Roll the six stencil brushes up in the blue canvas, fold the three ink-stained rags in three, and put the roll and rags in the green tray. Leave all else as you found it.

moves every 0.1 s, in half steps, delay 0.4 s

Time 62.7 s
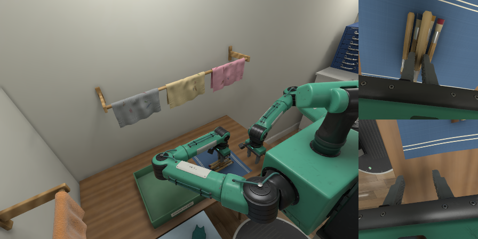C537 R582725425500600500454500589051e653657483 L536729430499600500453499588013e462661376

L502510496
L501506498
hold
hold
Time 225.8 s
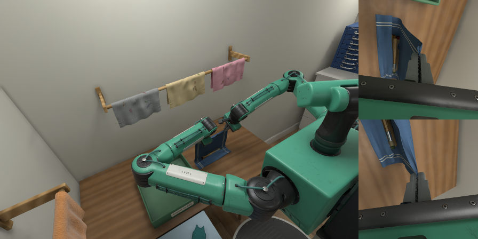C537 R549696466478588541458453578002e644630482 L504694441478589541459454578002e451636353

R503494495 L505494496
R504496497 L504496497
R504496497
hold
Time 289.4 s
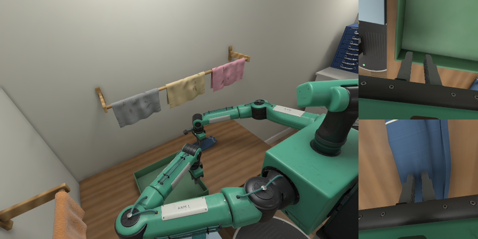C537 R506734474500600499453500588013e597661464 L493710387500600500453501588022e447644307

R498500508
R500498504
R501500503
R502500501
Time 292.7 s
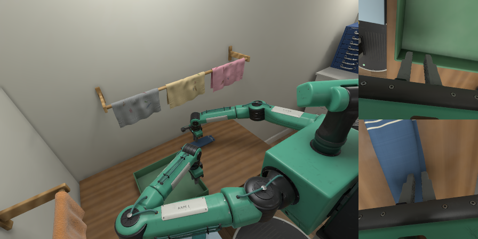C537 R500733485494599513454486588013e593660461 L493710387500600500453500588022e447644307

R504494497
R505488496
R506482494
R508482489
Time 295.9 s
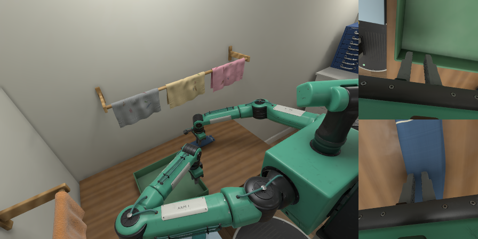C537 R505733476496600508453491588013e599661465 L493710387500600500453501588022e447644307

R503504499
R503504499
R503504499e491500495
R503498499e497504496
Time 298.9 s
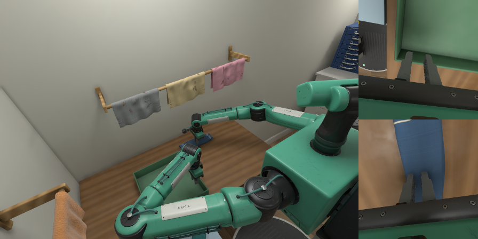C537 R501735483495599510453488588012e595662462 L493710387500600500453501588022e447644307

R500498509
R498498508
R499498506501500503500
R499498506
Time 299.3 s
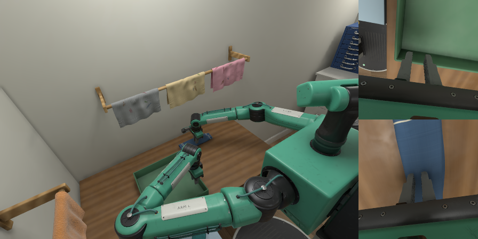C537 R500735484494599511453488588012e594663461 L493710387500600500453501588022e447644307

R498498508502500501500
R498498508
R499500506
R499498506502502501500
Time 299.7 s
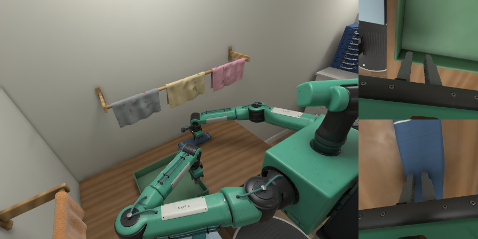C537 R499735486493599511453487588012e593663460 L493710387500600500453501588022e447644307

R499498506
R498498508
R498498508
R499498506502500501500
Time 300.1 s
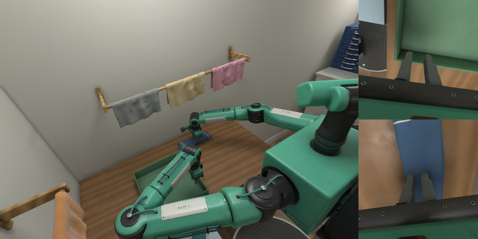C537 R498735488493599512454486588012e592663459 L493710387500600500453501588022e447644307

R499500506
R501498507
hold
R502498501
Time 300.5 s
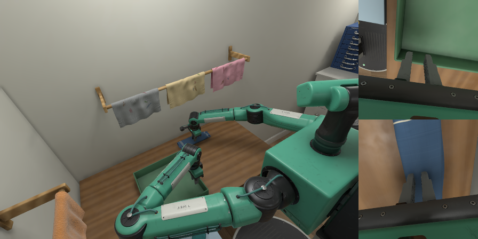C537 R497735490493599513454485588012e590663457 L493710387500600500453501588022e447644307

hold
hold
R503494499
R504488497
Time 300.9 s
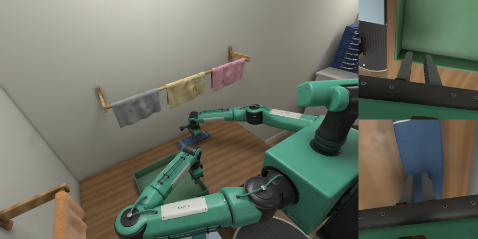C537 R497735491493599513454485588012e589663456 L493710387500600500453501588022e447644307

R505478496
R507468495502500501503
R514466492
R521468486504500502503 L504496502
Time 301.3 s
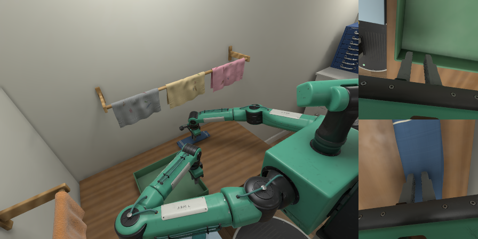C537 R497734491493599513454485588013e589663457 L493710387500600500453501588022e447644307

R537470479507500504500 L503490511505500503500
R551472473511498506504 L505482523511500506503
R563476468511498506500e573478549 L509470541518500510503
R568478464511500508504 L510460558525500513505
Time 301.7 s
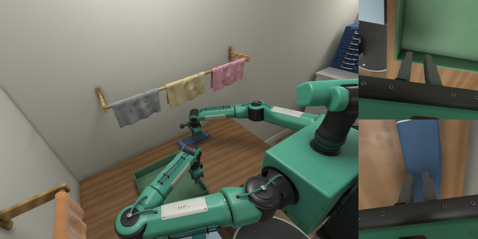C537 R499728489492599515454483587019e594659462 L493710387500600500453501588022e447644308

R568478464512500507500 L509454567528500515500
R568476464512500507503 L510450569530500516503
R565472469514500508500 L512450570533500515500
R564468475518500510500 L515454569533500515500e502482551
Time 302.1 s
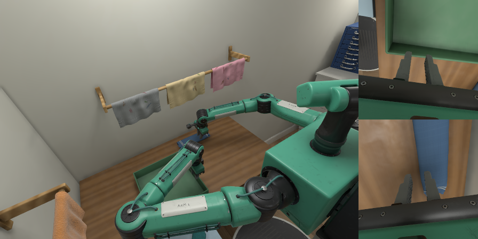C537 R511722483487596524455473585027e611654473 L494704396493599512454486587027e446643312

R560458487522500510500 L521458566530500516500
R557448497526500512504 L527462563530500516503
R555442500528500515500 L531468560530500516500
R554438502528500515500e552462510 L533470557529500514500
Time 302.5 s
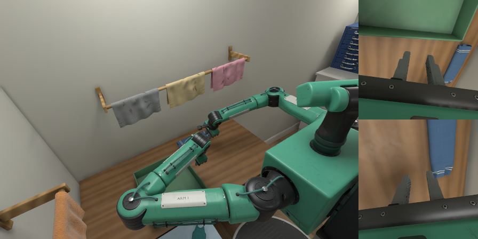C537 R524717476481592533457462582030e622651478 L495695410483593532456463582030e446641319

R553436504529500514500 L535470558529500514500
R554436505531502515503 L535470558530500516504
R554436505530502516500 L536470556530500516500
R554436502530500516500 L536470556528500515500e519496574
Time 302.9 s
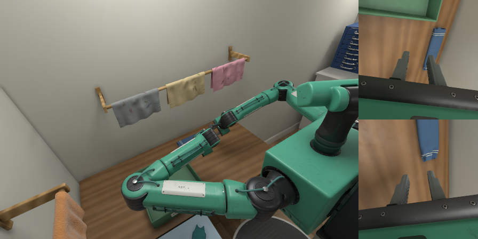C537 R536706476472581551462442572034e635644482 L501688424472581552462441571033e446638333

R554436502531500515500 L534468555528500515500
R554438502529500514503 L535468553530500516500
R552440501528500515500 L533470552528500515500
R547444501526500514500 L530470546526500514503
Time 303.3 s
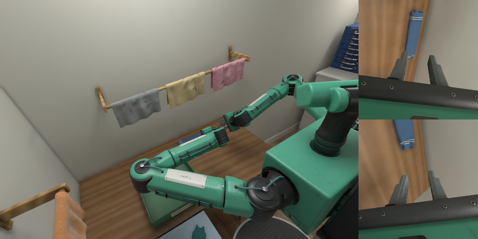C537 R549689477462561570472421554037e648635483 L509681439463561570471421554037e451638353

R537456500519502511500e529484497 L523478533520500509500
R522470498512502507500 L516486520513500505500
R508486498 L507492508507500504500
R503496499503500499500
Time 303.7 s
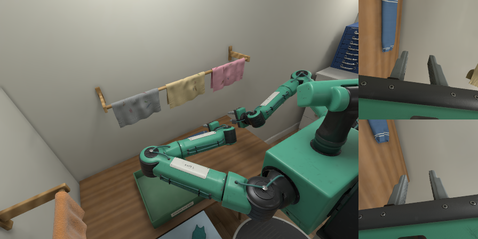C537 R559678477457542580480409537040e657632483 L515675449457543580480410538037e455639365

hold
L501498498
B500501500
B499509499
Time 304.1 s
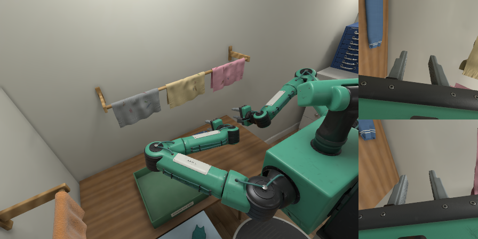C537 R563673477456534583484406530040e661630482 L518673454456534583484406530040e459640372

B498524498
B498539496
B498548495
B497551495
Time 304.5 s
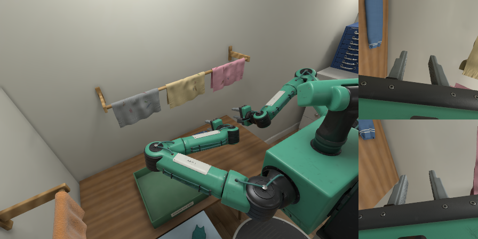C537 R562673477456534583484406530040e660630481 L518672454456534583484406530040e457640371

B497546495
B497536496
B498521498
hold
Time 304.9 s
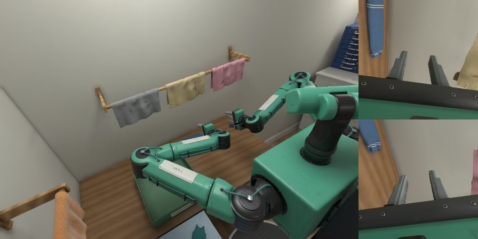C537 R546673466457534584484406530040e645630470 L501673443457534584484406530040e441640362

hold
hold
hold
hold
